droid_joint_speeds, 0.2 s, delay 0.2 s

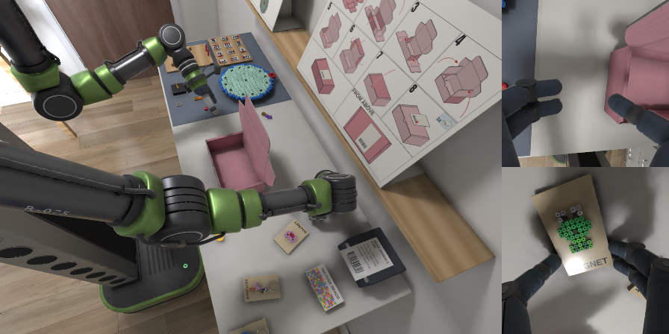R joints 4 28 54 39 -68 102, 658 -203 18, 2 -2 -100, -46 -89 1, 56, tips 0 -36 145, 12 34 147, -12 40 146. L joints 16 -13 116 55 -94 78, 443 191 118, 35 -19 -92, 2 -98 21, 46, tips 0 32 129, 12 -31 130, -12 -31 130. Torso joints 681. Base. Camera 346 -415 723, 20 49 -85, 95 -32 3

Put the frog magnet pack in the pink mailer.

[0.01, -0.15, 0.44, -0.05, -0.24, 0.18, 0.68, 0.000, 0.000, 0.000, 0.000, 0.000, 0.000, 0.000, 0.000, 0.000, 0.00, 0.00, -0.01, 0.00, 0.00, 0.00, 0.63, 0.000, 0.000, 0.000, 0.000, 0.000, 0.000, 0.000, 0.000, 0.000, 0.000, 0.000, 0.000, 0.00]
